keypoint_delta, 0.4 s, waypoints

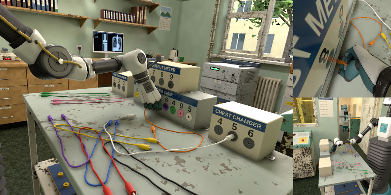R 55 276 829, 13 82 56, 52 42 -74, 0, tips 17 35 106, 18 57 108, 7 45 63, -10 43 56, -22 42 51. Base. Camera 1109, 2 27 96, 100 -8 0

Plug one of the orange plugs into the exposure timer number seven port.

R509494508506503497501499503t504522485i506478483m500500500r500500500l501500500 B500500500
